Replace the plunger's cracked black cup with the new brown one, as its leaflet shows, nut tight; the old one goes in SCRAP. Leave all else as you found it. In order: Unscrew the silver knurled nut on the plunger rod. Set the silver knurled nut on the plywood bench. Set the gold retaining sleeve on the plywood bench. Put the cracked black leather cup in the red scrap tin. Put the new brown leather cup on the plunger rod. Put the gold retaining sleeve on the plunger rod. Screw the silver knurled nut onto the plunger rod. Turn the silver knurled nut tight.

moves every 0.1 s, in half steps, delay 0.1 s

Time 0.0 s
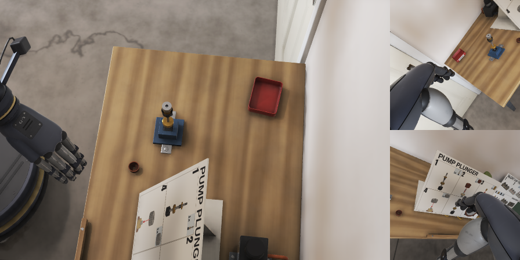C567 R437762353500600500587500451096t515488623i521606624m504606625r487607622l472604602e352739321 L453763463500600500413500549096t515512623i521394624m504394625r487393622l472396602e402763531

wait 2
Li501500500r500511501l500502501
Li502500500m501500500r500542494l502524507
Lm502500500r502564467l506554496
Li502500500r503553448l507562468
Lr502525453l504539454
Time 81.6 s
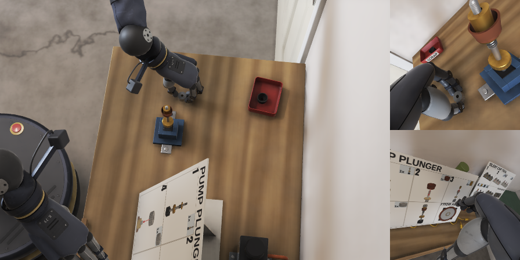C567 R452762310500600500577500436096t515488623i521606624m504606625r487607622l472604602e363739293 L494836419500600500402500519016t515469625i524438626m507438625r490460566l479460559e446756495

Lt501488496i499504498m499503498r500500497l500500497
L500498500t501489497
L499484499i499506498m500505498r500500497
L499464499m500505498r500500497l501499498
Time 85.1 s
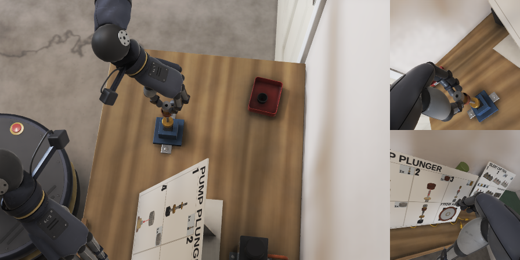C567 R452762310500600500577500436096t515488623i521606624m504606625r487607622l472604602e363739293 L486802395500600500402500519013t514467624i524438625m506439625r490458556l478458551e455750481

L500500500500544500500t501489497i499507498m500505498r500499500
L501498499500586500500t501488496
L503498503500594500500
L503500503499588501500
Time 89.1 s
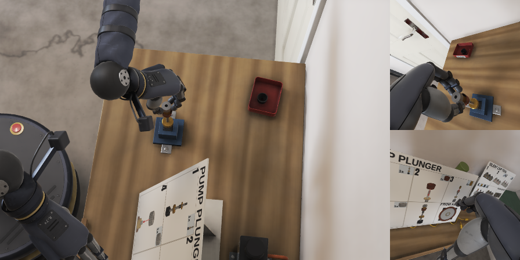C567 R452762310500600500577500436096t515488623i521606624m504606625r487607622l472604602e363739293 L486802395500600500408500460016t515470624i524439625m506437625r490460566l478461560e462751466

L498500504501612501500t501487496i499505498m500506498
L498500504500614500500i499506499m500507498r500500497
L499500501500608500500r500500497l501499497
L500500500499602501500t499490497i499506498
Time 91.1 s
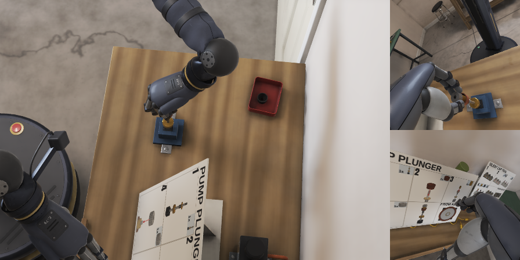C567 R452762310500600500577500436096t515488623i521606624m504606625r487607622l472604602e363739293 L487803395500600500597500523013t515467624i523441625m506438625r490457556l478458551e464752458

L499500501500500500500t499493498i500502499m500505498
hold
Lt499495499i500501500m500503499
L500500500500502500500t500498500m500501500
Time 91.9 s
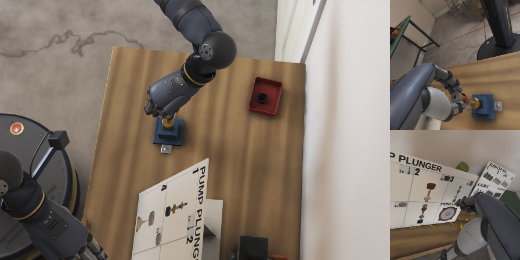C567 R452763310500600500577500436096t515488623i521606624m504606625r487607622l472604602e363739293 L487803395500600501582499557018t515470624i524439625m507436625r490457556l478458551e461753467

L497498503499384499500t500503500m500498500
L499498501499392499500i500498500
L499498499499398499500i500498500r500501502l500501501
L499498499499406499500
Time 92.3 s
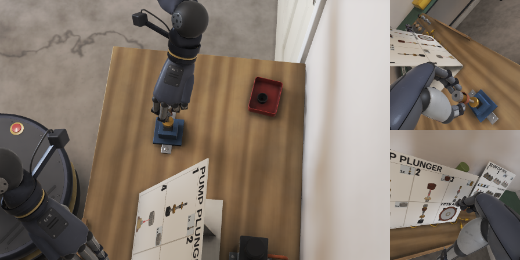C567 R452762310500600500577500436096t515488623i521606624m504606625r487607622l472604602e363739293 L487803396500600502514498599024t515473624i524435625m507433625r490457556l478458551e453751486

L499498499497416500500l500501503
L497498500497422500500i500499500m500499500r500500502l500501503
L497498500499422499500i500499500r500501506
L499500499500422500500l501501505e500494503
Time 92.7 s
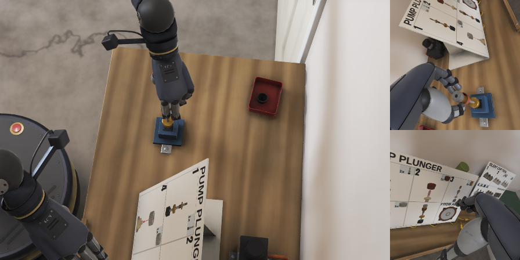C567 R452762310500600500577500436096t515488623i521606624m504606625r487607622l472604602e363739293 L486803396500600500455500589025t515473624i524434625m507433625r490458560l478460554e449751492

L500500497500422500500t500498500m500502500r500501507l501501506
L500500497501416499500t500497499r500501504l501501504
L499500499501408499500t500499500m500501500
L500498497501400499500t500496500i500504500m500505500
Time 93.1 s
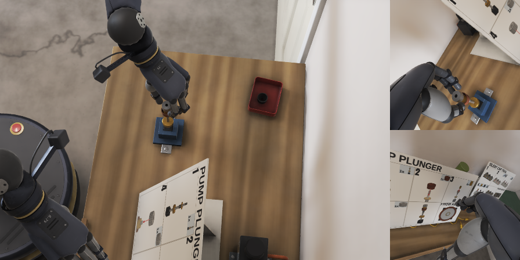C567 R452762310500600500577500436096t515488623i521606624m504606625r487607622l472604602e363739293 L486803396500600500411500545022t515471624i524433625m507434625r490460566l479461559e452751487

L500500497501390499500
L500500497501402499500t500496500m500505500
L500500497501446499500t500499500m500501500
L499500501501502501500t501495499m499502499r500500499
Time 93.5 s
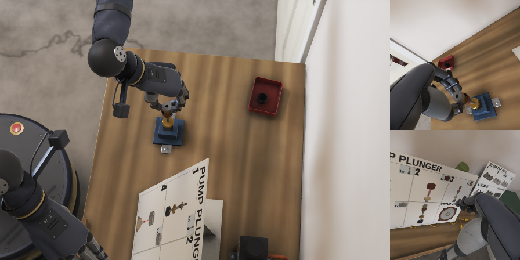C567 R452763310500600500577500436096t515488623i521606624m504606625r487607622l472604602e363739293 L486802395501600500401501483016t514469624i524437625m507438626r490460566l479461559e460752472

L498502504501560501500t502490497i499503499m499505498r500500497l500499498
L500502506501598501500t502486496i499505499m499506497l501500497
L498500504501606501500t501488496i499506498r500500497l501499497
L500500503500600500500t499488496i499507498m500506497r500500497l501499498
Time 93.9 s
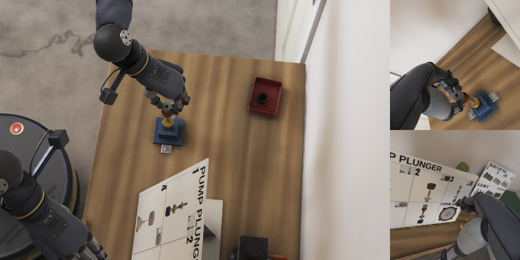C567 R452762311500600500577500436096t515488623i521606624m504606625r487607622l472604602e363739293 L486803396500600501409499541013t516466624i524437625m506440625r490460563l479461557e453752486

L501500499497592500500i499508498m500506498r500500497l500500498
L501500499499586501500i499507498r500500497l500500498
L500498500499582501500r500500497l500500498
Re501500501 L501500501499578501500e501494499
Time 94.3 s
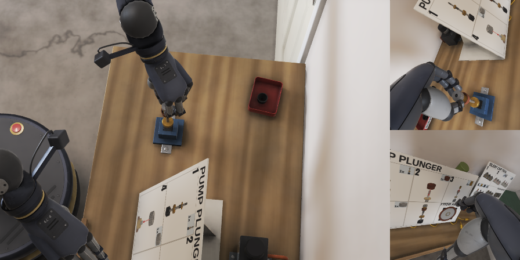C567 R452762310500600500577500436096t515488623i521606624m504606625r487607622l472604602e363739293 L486803395500600501454499589013t515467624i524438625m506440625r490460560l479460554e449752492

L503500500499578501500r500499497l500499498
L501498499499580501500
L499500499499586501500
L499500499500594500500t499488496r499499499l500499499
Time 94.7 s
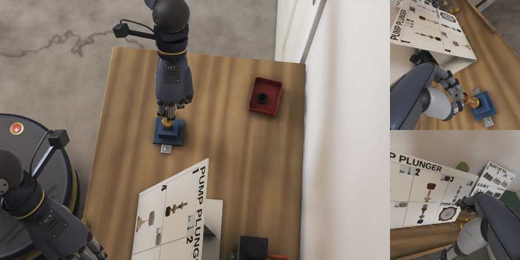C567 R452762310500600500577500436096t515488623i521606624m504606625r487607622l472604602e363739293 L486803396500600501513499599013t515467624i524438625m506440625r490459557l479459552e453752486

L500500500500602500500
L501500499500610500500e543506407
L500500497500616500500r500498499
L500500497500618500500t500489497r500499499e532496393
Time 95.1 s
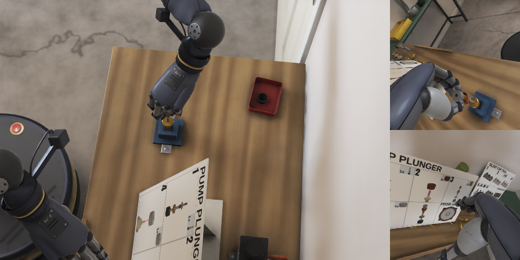C567 R452762310500600500577500436096t515488623i521606624m504606625r487607622l472604602e363739293 L487803395500600500581500559013t515467624i524438625m506440625r490458556l478458551e461754468

L499500499501588501500t500495498i500503499m500503499
L500498500503542500500t500501500i500499500m500499500r500501500
L500500503501482499500t500501500i500498500m500498500
L498500504501424499500t500502500i500497500m500497500
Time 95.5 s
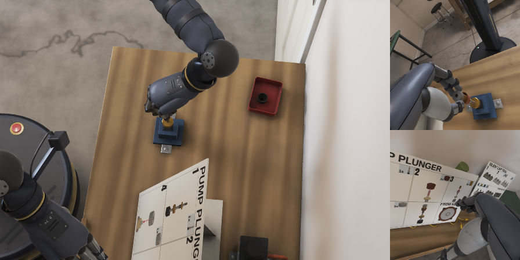C567 R452762310500600500577500436096t515488623i521606624m504606625r487607622l472604602e363739293 L487803395500600500595500530016t515469624i524437625m506438625r490458556l478458551e463753459

L500500506501392499500t500503500i500496500m500496500e471496602
L500498503501382499500t500503500m500497500
L497498500500386500500i500499500m500497500r500500501l500500501
L497498500499394499500t500502500m500498500r500502503l501502503
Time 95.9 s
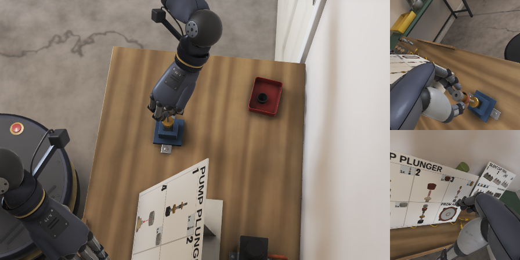C567 R452762310500600500577500436096t515488623i521606624m504606625r487607622l472604602e363739293 L487803396500600502533499594023t515471624i524433625m506434625r490459557l478458552e456753480

L497498500499402499500r500501506l501503504
L497498500497410497500t500502500i500499500r500501504l500501503
L499498499497418497500m501499500r500500503l501502503
L499500499499422499500r500500502l500500502
